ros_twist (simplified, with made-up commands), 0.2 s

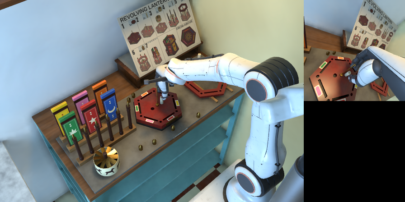R 611 -77 117, 3 2 -100, 86 -51 2, 26, tips 21 43 177, 34 90 178, 9 90 178, -14 57 93, -30 56 85. Base. Camera -92 539 1129, 52 -41 -75, -64 -77 -2

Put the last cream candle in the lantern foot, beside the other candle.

twist: {linear: {x: 0.040, y: -0.136, z: 0.044}, angular: {x: -0.02, y: 0.00, z: -0.10}}
gripper: {position: 0.026}
thumb: {thumb_x: 0.000, thumb_y: 0.000, thumb_z: 0.000}
index: {index_x: 0.000, index_y: 0.000, index_z: 0.000}
middle: {middle_x: 0.000, middle_y: 0.000, middle_z: 0.000}
ring: {ring_x: 0.000, ring_y: 0.000, ring_z: 0.000}
little: {little_x: 0.000, little_y: 0.000, little_z: 0.000}
cmd_vel: {linear: {x: 0.000, y: 0.000}, angular: {z: 0.00}}
